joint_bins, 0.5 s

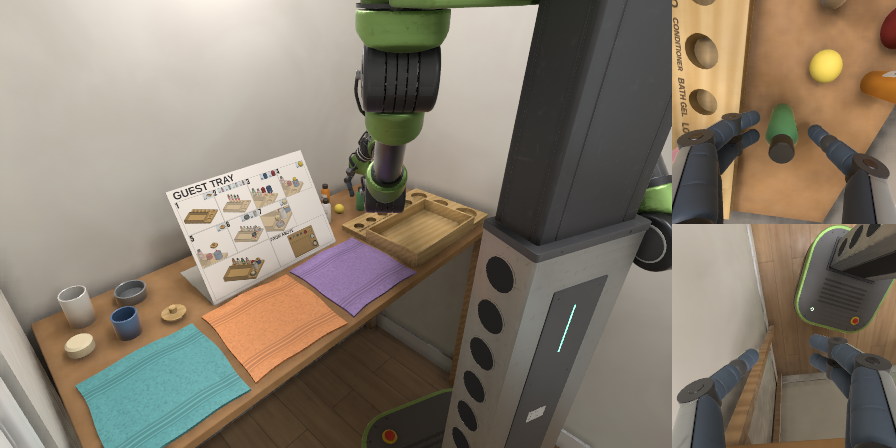R joints 9 -51 133 -38 -65 -108, 168 -297 -13, 0 0 -100, -34 94 0, 55, tips 0 -37 146, 12 36 147, -12 36 147. L joints -26 29 73 -33 -78 -125, 644 16 55, 0 0 -100, 87 49 0, 53, tips 0 35 146, 12 -34 146, -12 -34 147. Torso joints 638. Base. Camera -519 574 677, 81 -32 -50, -38 -93 -2

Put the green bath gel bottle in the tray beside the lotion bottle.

128 128 128 128 128 128 112 128 128 128 128 128 128 128 128 128 128 128 128 128 128 128 81 128 122 128 128 133 128 128 133 128 128 128 128 128
